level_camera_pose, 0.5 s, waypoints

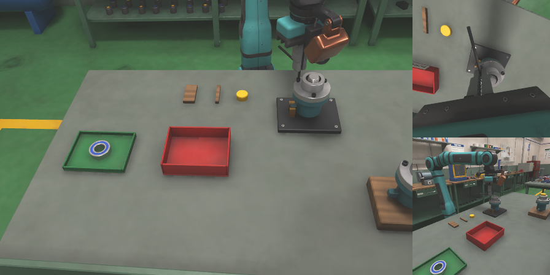R 178 516 702, 1 100 -1, 91 0 41, 4. Camera 662, -5 73 68, 100 7 0
R545629426501600499591500541004

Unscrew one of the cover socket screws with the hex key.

R546629425499600499571500430000
